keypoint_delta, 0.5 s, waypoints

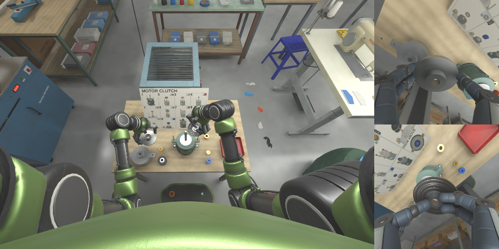R 48 691 330, -11 99 -7, 75 4 -66, 15, tips 0 -18 129, 12 13 129, -12 14 130. L -218 777 320, 5 100 -7, 81 0 59, 74, tips 0 46 145, 12 -44 147, -12 -47 147. Base. Head 0 63. Camera 1714, 0 89 45, 100 0 0

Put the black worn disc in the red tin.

R639523492510501492488500510t500515490i500491495m500486492 L501498500487501491511501508t500474496i500520498m500523498 B500500500
